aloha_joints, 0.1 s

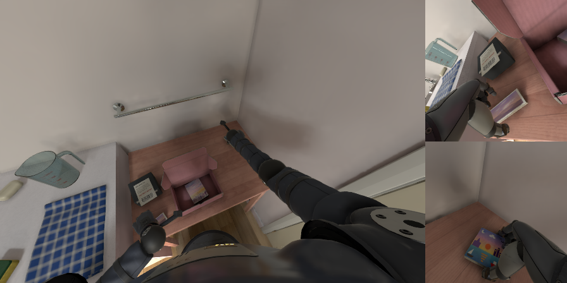R joints 40 6 -30 34 -16 -49 101, 694 -258 15, 27 15 -95, 48 -88 0, 54, tips 15 0 124, 15 94 127, 7 44 74, -10 40 66, -22 39 60. L joints -21 31 -40 121 -30 -88 80, 266 234 39, -9 15 -98, -84 -55 0, 47, tips 15 -5 125, 16 -90 126, 6 -43 74, -10 -40 66, -22 -39 59. Torso joints 858. Base. Head -10 52. Camera 124 -13 763, 61 -11 -79, -17 -98 0
[-0.365, 0.549, -0.702, 2.106, -0.524, -1.541, 1.405, 0.48, 0.015, -0.005, 0.125, 0.016, -0.090, 0.126, 0.006, -0.043, 0.074, -0.010, -0.040, 0.066, -0.022, -0.039, 0.059, 0.703, 0.109, -0.522, 0.590, -0.288, -0.858, 1.755, 0.56, 0.015, 0.000, 0.124, 0.015, 0.094, 0.127, 0.007, 0.044, 0.074, -0.010, 0.040, 0.066, -0.022, 0.039, 0.060, 0.858, 0.000, 0.000, 0.000, -0.176, 0.907]

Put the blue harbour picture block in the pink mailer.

[-0.365, 0.538, -0.705, 2.048, -0.534, -1.494, 1.431, 0.40, 0.015, -0.013, 0.125, 0.016, -0.084, 0.126, 0.006, -0.043, 0.072, -0.010, -0.040, 0.064, -0.021, -0.039, 0.058, 0.703, 0.108, -0.522, 0.588, -0.288, -0.858, 1.755, 0.53, 0.015, 0.005, 0.124, 0.015, 0.097, 0.126, 0.007, 0.044, 0.074, -0.010, 0.040, 0.066, -0.022, 0.040, 0.060, 0.858, 0.000, 0.000, 0.000, -0.176, 0.907]
